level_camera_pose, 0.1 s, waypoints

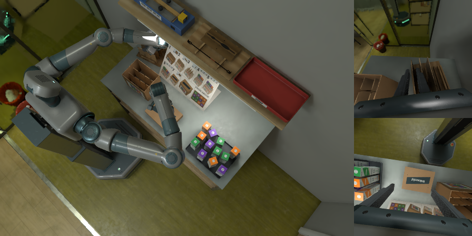R -155 1464 495, 0 100 0, -74 0 67, 128. L -293 1562 950, -55 78 31, 49 0 87, 22. Base. Camera 1723, -5 96 28, 100 5 0
R461866374500600500426500567128 L427891488445578531549500587022 B500500500

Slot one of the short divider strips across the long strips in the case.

L427894488 B500501500
